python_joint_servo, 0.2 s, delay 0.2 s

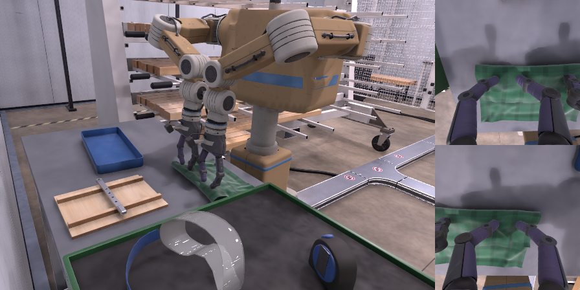R joints 91 -9 -115 86 -66 -3 -76, 356 -35 38, 10 -2 -99, -16 -99 0, 30, tips 0 -24 146, 0 23 147. L joints 94 4 -119 94 -60 -4 -100, 379 98 38, 11 -1 -99, -16 -99 0, 29, tips 0 23 146, 0 -23 146. Torso joints 581. Base. Camera 904 653 459, -66 -66 -37, -72 69 5
right.servo_j([1.597, -0.152, -2.015, 1.492, -1.152, -0.052, -1.329])
right.gripper.move(0.030)
right.move_thumb(0.000, -0.024, 0.146)
right.move_index(0.000, 0.023, 0.147)
left.servo_j([1.647, 0.064, -2.086, 1.634, -1.042, -0.071, -1.737])
left.gripper.move(0.029)
left.move_thumb(0.000, 0.023, 0.146)
left.move_index(0.000, -0.023, 0.146)
torso.move(0.581)
base.move(0.000, 0.000, 0.000)

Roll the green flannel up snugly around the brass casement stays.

right.servo_j([1.613, -0.148, -2.003, 1.507, -1.165, -0.042, -1.319])
right.gripper.move(0.031)
right.move_index(0.000, 0.023, 0.146)
left.servo_j([1.661, 0.070, -2.076, 1.648, -1.050, -0.064, -1.730])
left.gripper.move(0.031)
left.move_thumb(0.000, 0.024, 0.146)
left.move_index(0.000, -0.024, 0.147)
base.move(0.000, 0.000, -0.001)
